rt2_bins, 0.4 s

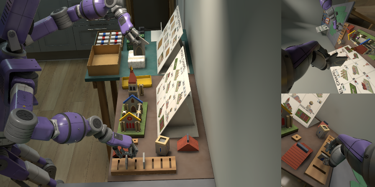R 335 -496 74, 7 -2 -100, 90 -43 8, 30, tips 15 24 124, 23 69 126, 5 69 125, -10 38 65. L 612 -144 381, 54 -34 -77, 54 84 1, 1, tips 16 -38 124, 23 -54 125, 9 -54 125, -9 -34 65. Base. Camera -103 -1550 1166, 37 74 -57, 87 -49 -7

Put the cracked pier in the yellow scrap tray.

0 142 141 175 128 129 124 144 128 128 128 129 128 128 129 128 128 128 129 129 128 128 128 128 128 128 255 128 128 128 128 128 128 128 128 128 128 128 128 128 128 128
